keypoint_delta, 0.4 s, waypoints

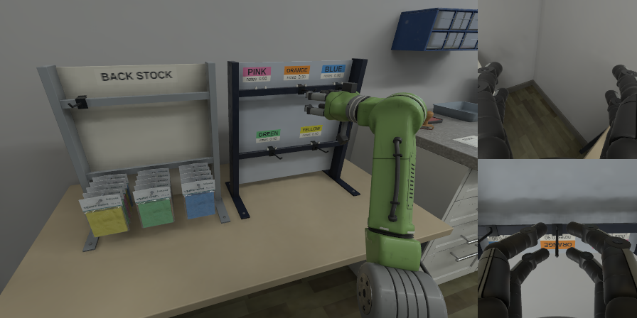R 220 148 649, -28 9 96, -96 1 -28, 22, tips 18 -19 147, 18 19 147, -18 19 147, -18 -19 146. L -609 134 148, -87 20 44, 40 -21 89, 126, tips 18 74 147, 18 -74 147, -18 -74 147, -18 74 147. Base. Head -5 27. Camera 506, 0 46 89, 100 0 0

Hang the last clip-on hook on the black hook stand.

R458498442493499499502499501t500500500i500500500m500500500r500500500 L500500500 B500500500 E499500
